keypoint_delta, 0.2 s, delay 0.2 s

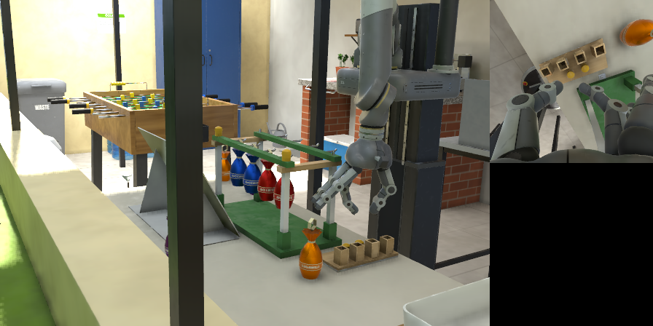R 306 413 1279, -3 100 0, -100 -3 -9, 29, tips 0 -28 176, 30 124 157, 0 24 178, -30 120 161. Base. Camera 551, 0 23 97, 100 -1 0

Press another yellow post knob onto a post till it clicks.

R498541512503500497494499498t500499500i500501499m500500500r500504497 B500500500
